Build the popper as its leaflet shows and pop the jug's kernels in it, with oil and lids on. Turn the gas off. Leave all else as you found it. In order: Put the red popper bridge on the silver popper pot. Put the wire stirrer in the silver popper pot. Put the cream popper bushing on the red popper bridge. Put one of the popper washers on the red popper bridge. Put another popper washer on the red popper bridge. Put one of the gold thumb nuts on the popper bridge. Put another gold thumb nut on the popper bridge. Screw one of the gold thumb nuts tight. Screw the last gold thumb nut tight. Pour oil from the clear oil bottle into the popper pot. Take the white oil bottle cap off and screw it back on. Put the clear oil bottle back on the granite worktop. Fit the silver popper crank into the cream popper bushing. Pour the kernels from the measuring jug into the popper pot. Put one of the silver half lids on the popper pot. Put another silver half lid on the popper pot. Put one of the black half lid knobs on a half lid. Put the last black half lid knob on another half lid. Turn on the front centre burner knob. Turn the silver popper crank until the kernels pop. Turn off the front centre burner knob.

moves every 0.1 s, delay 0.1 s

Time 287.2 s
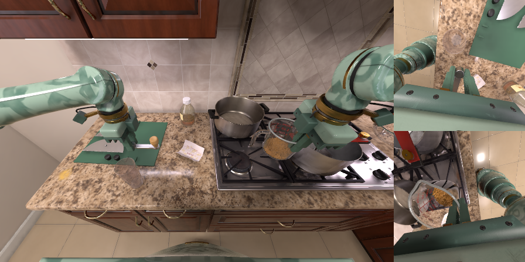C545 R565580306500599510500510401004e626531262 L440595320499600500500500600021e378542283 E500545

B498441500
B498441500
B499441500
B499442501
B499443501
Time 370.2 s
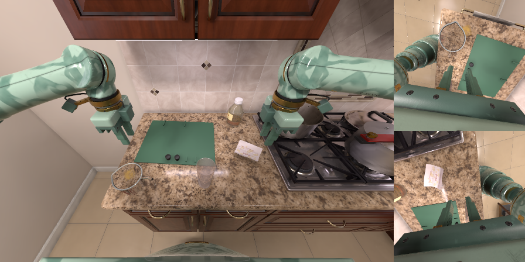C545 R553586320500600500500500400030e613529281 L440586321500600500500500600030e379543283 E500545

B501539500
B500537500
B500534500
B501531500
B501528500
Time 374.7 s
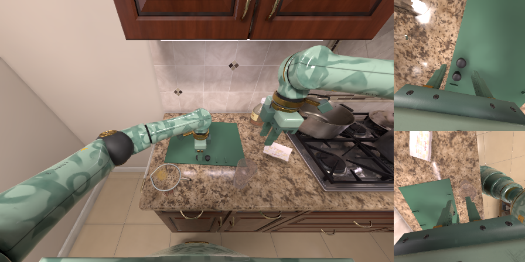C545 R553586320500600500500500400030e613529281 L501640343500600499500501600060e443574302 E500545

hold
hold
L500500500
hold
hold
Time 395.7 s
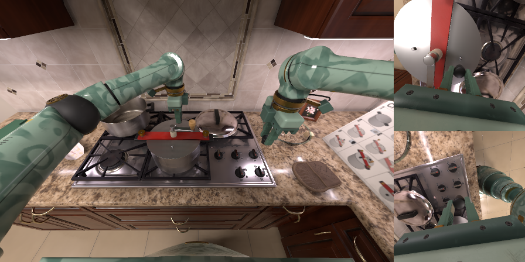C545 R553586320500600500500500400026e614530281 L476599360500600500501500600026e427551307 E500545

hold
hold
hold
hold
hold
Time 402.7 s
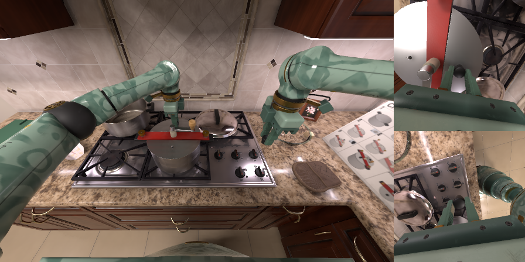C545 R553586320500600500500500400026e614530281 L472604359500600500501500600026e423554306 E500545

hold
hold
hold
hold
hold
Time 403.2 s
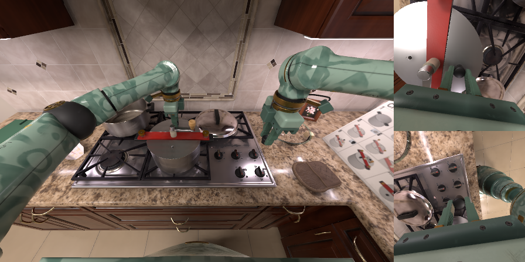C545 R553586320500600500500500400026e614530281 L472604359500600500501500600026e423554306 E500545

hold
hold
L500503499
L500505499
L500504500
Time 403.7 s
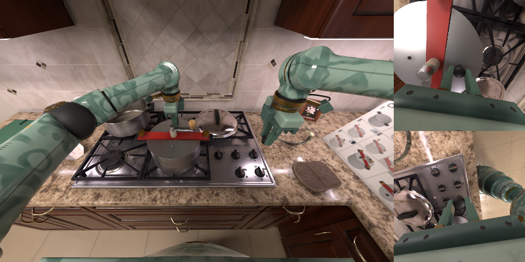C545 R553586320500600500500500400026e614530281 L472606359500600500501500600026e423555306 E500545

R496500500 L500502500500500500518
R477500502 L500501500
R456501505 L500496500
R444501506 L498479500
R443501506 L498462499
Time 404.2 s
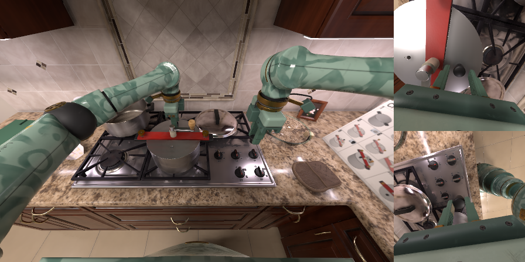C545 R538586321501600500500500400026e602527290 L472603359500600500501500600044e423553306 E500545

R443500505 L499453498
R444501505 L498456494
R444501506 L486469482
R444501506500501501500 L472484467
R442501506 L462495458
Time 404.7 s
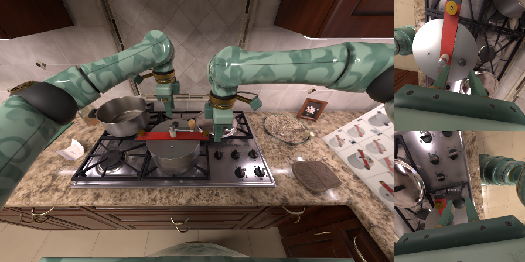C545 R508587325500600499499499400026e575525303 L466584352500600501501499600044e412542304 E500545

R442501506 L461501454e446503478
R444501506 L462503453e449504474
R445501506 L462504453498499501500e454502472
R444502506 L462504454
R446505506 L464504456
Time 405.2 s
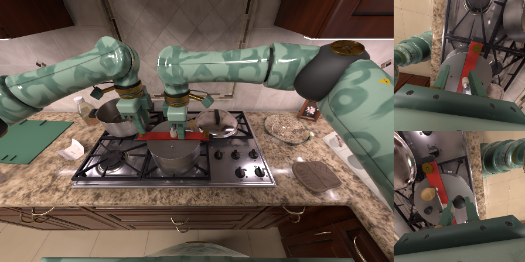C545 R478588329500600499499499400026e545528305 L446585328500600501501499600044e386543290 E500545

R460516504 L477502472
R476528502 L492501489
R492526503501501501500
R500518503
R501509500
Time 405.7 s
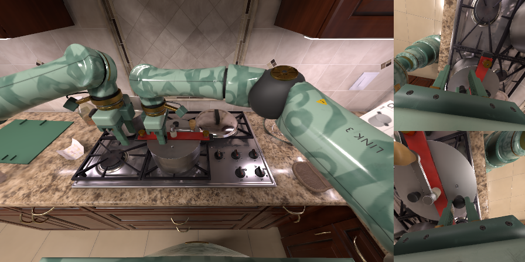C545 R466598330500600500498500400026e532536303 L440586321500600500501500600044e379543284 E500545

hold
hold
hold
hold
hold
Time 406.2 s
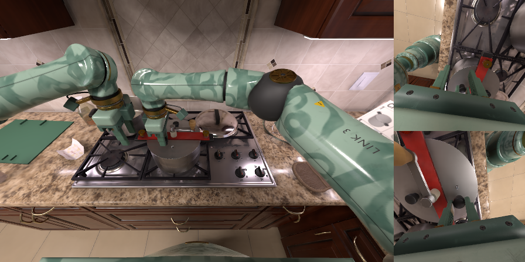C545 R466599330500600500498500400026e533537303 L440586321500600500501500600044e380543284 E500545

R500500500
hold
hold
hold
R500499500
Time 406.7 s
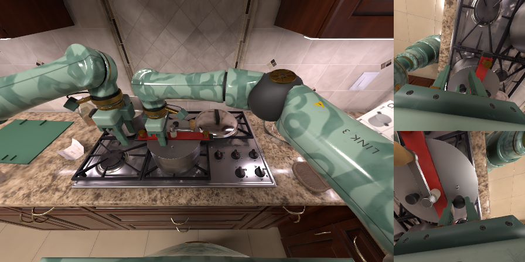C545 R466599330500600500498500400026e533537304 L440586321500600500501500600044e380543284 E500545

hold
hold
hold
hold
hold
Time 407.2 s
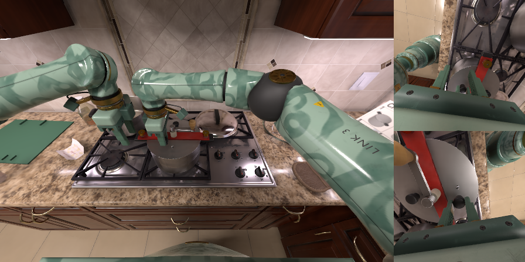C545 R466599331500600500498500400026e533537304 L440586321500600500501500600044e380543284 E500545

hold
hold
hold
hold
hold
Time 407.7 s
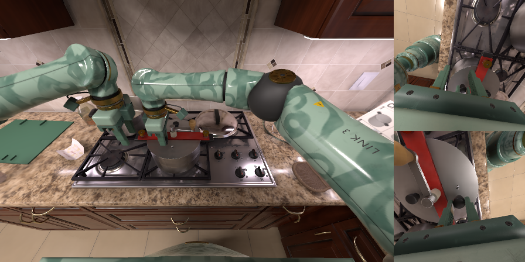C545 R466599331500600500498500400026e533537304 L440586321500600500501500600044e380543284 E500545

hold
hold
hold
hold
hold
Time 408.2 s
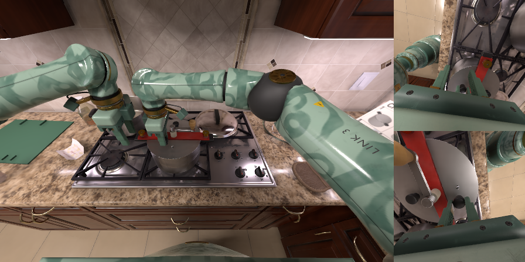C545 R466599331500600500498500400026e533537304 L440586321500600500501500600044e380543284 E500545

R508501499
R514502498
R516505498
R512508498
R507508499
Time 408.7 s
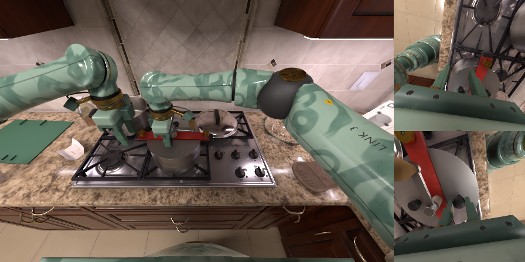C545 R472602330500600500498500400026e539537305 L440586321500600500501500600044e380543284 E500545

R502506500
R500505499
R500505499
hold
hold
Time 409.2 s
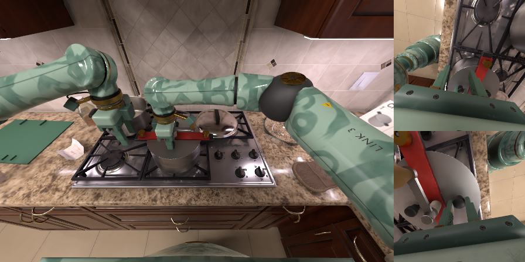C545 R472605330500600500498500400026e539539306 L440586321500600500501500600044e380543284 E500545

hold
hold
hold
hold
R500503500
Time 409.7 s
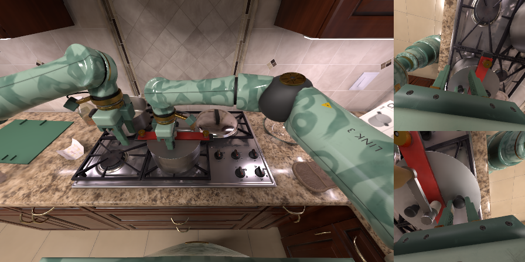C545 R472604330500600500498500400026e539539306 L440586321500600500501500600044e380543284 E500545

R500506500
R500508499
R500511499
R500514499
R500516499
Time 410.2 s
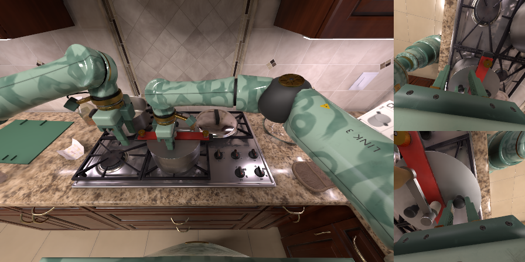C545 R472605331499600500498500400026e539540306 L440586322500600500501500600044e379543285 E500545

R500517499 L499500501
hold
hold
hold
hold
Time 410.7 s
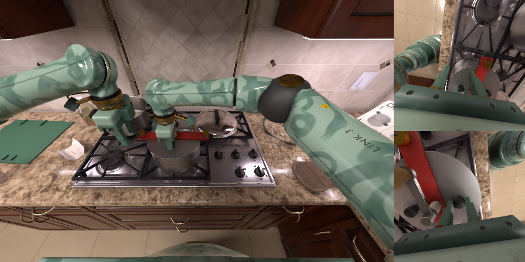C545 R472605331499600501498501400026e539540306 L440586322500600500501500600044e379543285 E500545

hold
hold
hold
hold
hold
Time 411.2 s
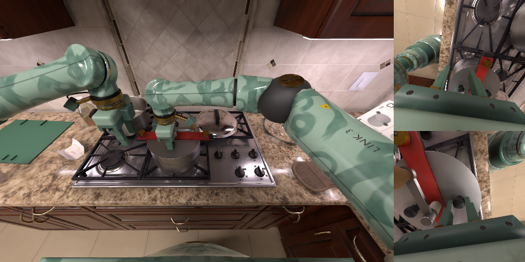C545 R472605331499600501498501400026e539540306 L440586322500600500501500600044e379543285 E500545

hold
hold
hold
R500512499
R500506499
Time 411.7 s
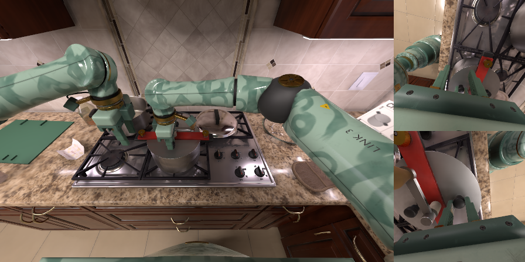C545 R472605331499600501498501400026e539540306 L440586322500600500501500600044e379543285 E500545

R500501499
R500496499
R500495499
hold
hold
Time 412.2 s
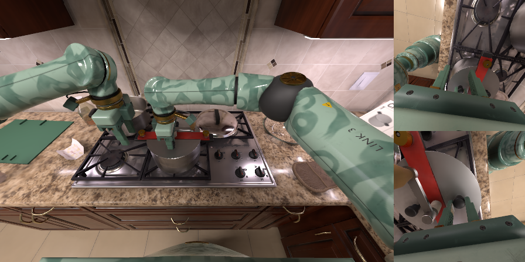C545 R472604330500600500498500400026e539539306 L440585321500600500501500600044e380543284 E500545

hold
hold
hold
hold
hold
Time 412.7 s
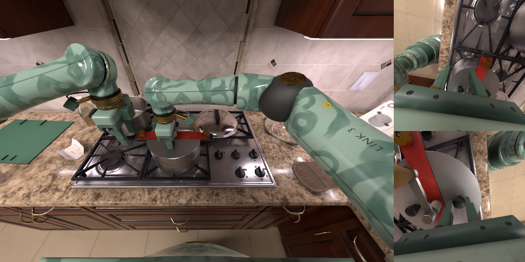C545 R472604330500600500498500400026e539539305 L440586321500600500501500600044e380543284 E500545

hold
hold
hold
hold
hold
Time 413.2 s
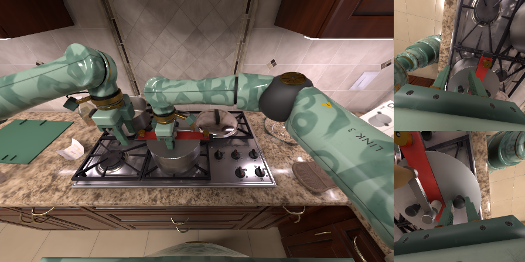C545 R472604330500600500498500400026e539539305 L440586321500600500501500600044e380543284 E500545

hold
hold
hold
hold
R500503499
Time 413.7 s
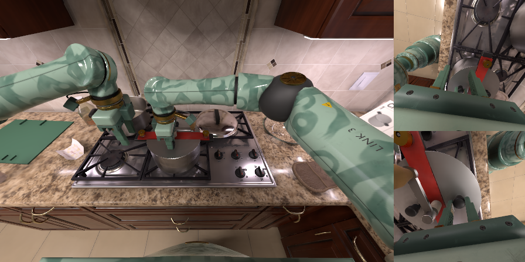C545 R472604330500600500498500400026e539539305 L440586321500600500501500600044e380543284 E500545

R500506499
hold
R500502499500500500518
R500501499
R500496500
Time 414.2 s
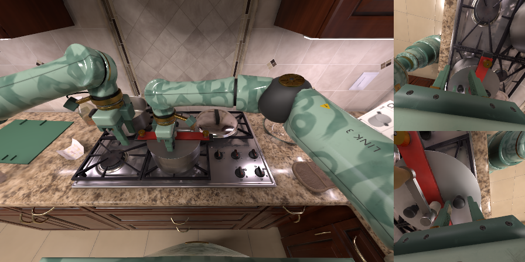C545 R472606330500600500498500400044e539540306 L440586321500600500501500600044e380543284 E500545

R501478500
R501461499
R502453499
R506455501500503499503 L503499501500500500503
R523468508500511499500e518475498 L519496508
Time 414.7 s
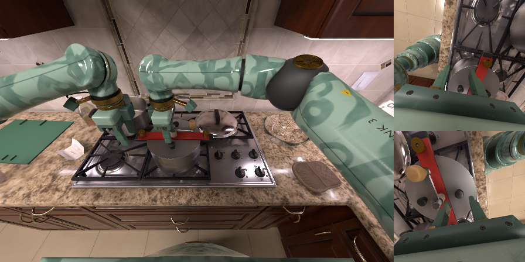C545 R473587330500600501496501400046e541529305 L441586322500600500501500600047e380543285 E500545

R541483514499520500504e535479500 L537493517500500500503
R553493517499525500500e543487501 L548491521
R556498518500526500503e544490499 L550491521500501500504
R554500517500526500500 L547491520
R553499517500527500503 L545490520501501500503
